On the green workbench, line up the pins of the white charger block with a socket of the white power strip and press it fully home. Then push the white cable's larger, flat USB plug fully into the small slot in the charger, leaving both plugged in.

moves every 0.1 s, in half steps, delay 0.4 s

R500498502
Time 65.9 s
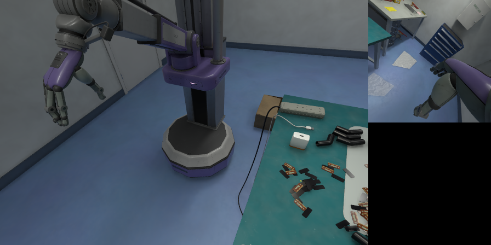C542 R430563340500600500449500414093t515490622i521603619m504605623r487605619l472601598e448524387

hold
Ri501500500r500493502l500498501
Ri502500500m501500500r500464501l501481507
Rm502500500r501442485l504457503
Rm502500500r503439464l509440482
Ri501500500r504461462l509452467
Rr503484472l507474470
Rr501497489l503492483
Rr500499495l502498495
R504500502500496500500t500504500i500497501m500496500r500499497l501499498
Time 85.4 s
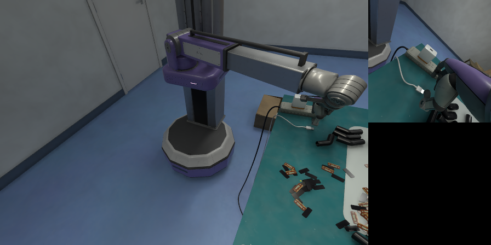C542 R611633384500600500542500591017t517522604i517573605m506537587r492531578l482533571e587583377

R500530500t500504499i500495498m500500499r500500498l500500499
R498524502t500500501i500499500m501500500r499500500l500500501
R498514502t500501500i500498500l500500501
R498506500t500499500i499502501m500500501r500500501
Ri500501501
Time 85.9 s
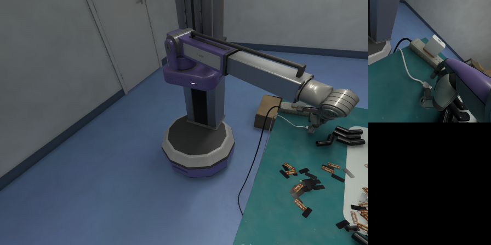C542 R611644384500600500542500591013t517525604i518569605m506536587r492531578l482532570e587593377

hold
Ri500501501
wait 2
Rt501503500i500497500
Rt500505500i500496500
Ri500496500
Ri500496500
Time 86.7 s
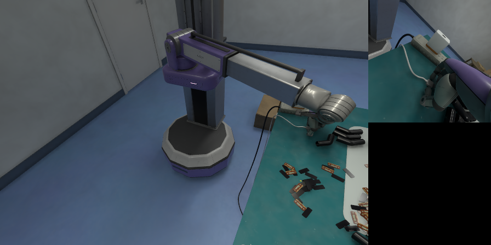C542 R611648384500600500542500591010t517527604i518568605m506536587r492531578l482532571e587596377

Rt500502501i500496500
Ri501496499
Rt501502500i501495499
Rt500499499i500499500
Rt500501498i500498499m500500499r500499498l501500499
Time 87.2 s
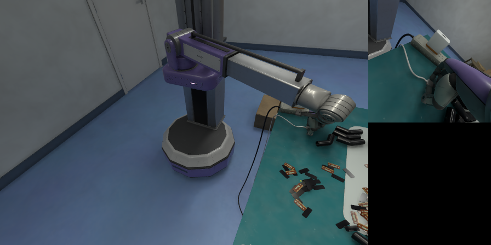C542 R611648384500600500542500591003t517532604i518564605m506536587r492531578l482532571e587596377

Rt501504498i501496498m500498496r500499496l501499496
Rt501506497i501495497l502499496
Rm500498496r500499496l502499496
Rt500506498i501493497m500498496r500499496l502500496
Rm500498496r500499496l501499496
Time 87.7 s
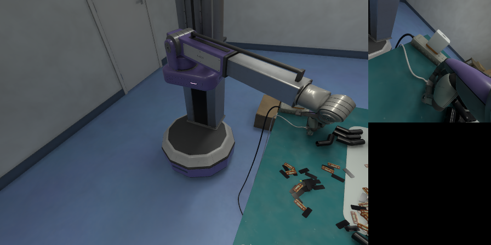C542 R611648384500600500542500591001t517532603i519560604m506536586r492531578l482532570e587596377

Rm500499496r500499496l501499496
Rt500506497m500499496r500499496l501499496
Rm500499496r500499496
R500500502500500498500m500499496r500499496l500500498
R498500502497500492500m500499496r500499496l500501498
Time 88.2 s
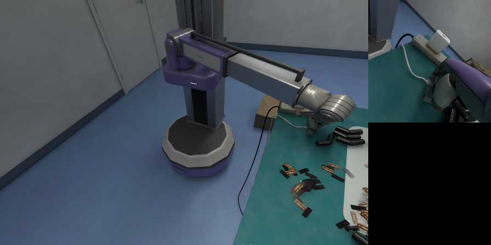C542 R611648384500600500542500591000t518534604i519560604m506533580r492530573l484531564e587596377

R498498502491500483500
R498498502484502471500m500500497r500500497l500501499
R498496502480502458500
R496496502476502454500
R496498502474502454500m500501498r500501498
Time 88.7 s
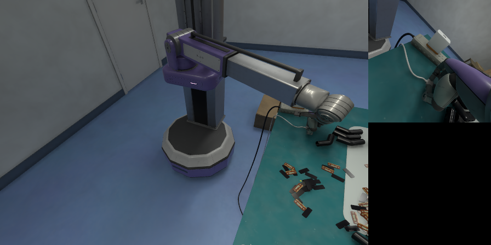C542 R611648384503600499543500591000t518534604i519560604m507531574r492528567l483530558e586596377

R498498502476502456500
R498498502478502456500
R498498502478502458500
R498498502479502462500
R498496502482504472500
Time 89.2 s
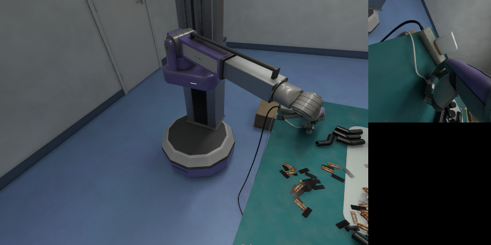C542 R612647384534593483544500590000t518534604i519560604m507532571r492528565l483531557e571597386

R498492500487504483500
R500484502497504492500
R500470502506506497500
R500444504522514504500
R499420506537520509500
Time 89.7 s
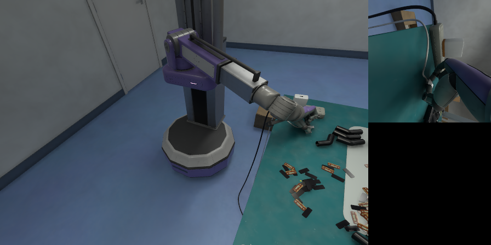C542 R613646383562571467546501589000t517535604i519560604m507532570r492529565l483531557e558603395

R499406508549524510500
R499406508557528511500
R499426512559528513500
R499450516561528513500
R498470520561528513500
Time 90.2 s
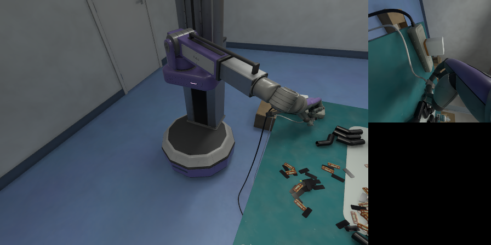C542 R613634384556578473556488582000t517535604i519560604m507532570r492529565l483531557e557596395

R498480522561528513500
R500484522561528513500
R498486522561526513500
R498488524561526513500
R498490526563526513500
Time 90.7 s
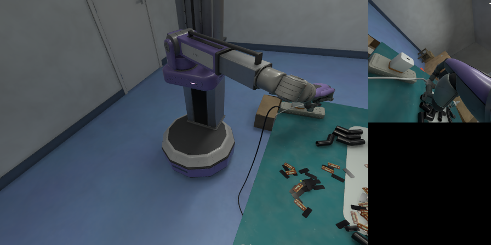C542 R612620389543590504576462552000t517535604i519560604m507532570r492529565l483531557e558585391

R497494530563526515500
R497498532561524515500
R499500536561522515500
R499502538563520515500
R499504540563520517500
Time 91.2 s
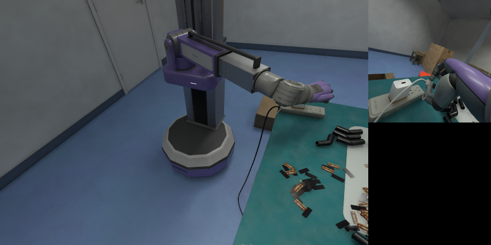C542 R612617396536583542589456510000t517535604i519560604m507532570r492529565l483531557e557588390

R499504538563518517500
R499510538561518517500
R499514534555516517500
R500514526543512514500
R499510516527508510500
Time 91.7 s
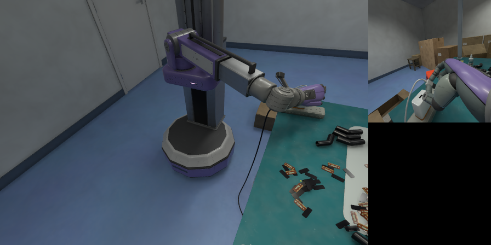C542 R611617405536560571593472477000t517535604i519560604m507532570r492529565l483531557e554595395

R499506508514504505500
hold
hold
hold
hold
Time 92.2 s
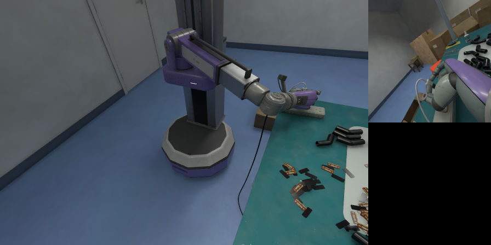C542 R611619413539532586591498459000t517535604i519560604m507532570r492529565l483531557e552603401

hold
hold
hold
hold
hold
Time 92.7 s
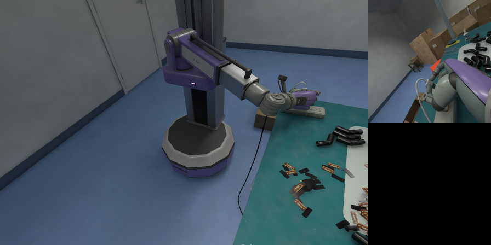C542 R612620413540531586591500458000t517535604i519560604m507532570r492529565l483531557e552604402

Rt502506496i501494497r499500498
hold
hold
hold
hold
